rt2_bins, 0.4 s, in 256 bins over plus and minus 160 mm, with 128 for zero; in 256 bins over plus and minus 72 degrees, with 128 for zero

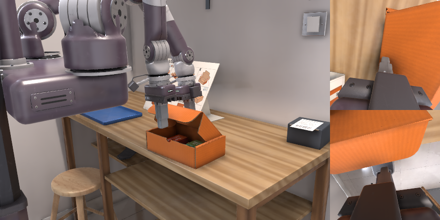R 332 -39 140, 2 -6 -100, 5 -100 6, 0. L 506 18 108, 1 -17 -98, -100 -6 0, 0. Base. Camera -207 -747 428, 59 76 -26, 78 -62 -3

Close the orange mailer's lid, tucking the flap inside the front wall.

0 141 125 122 128 128 131 255 126 128 126 128 128 128 255 128 128 128
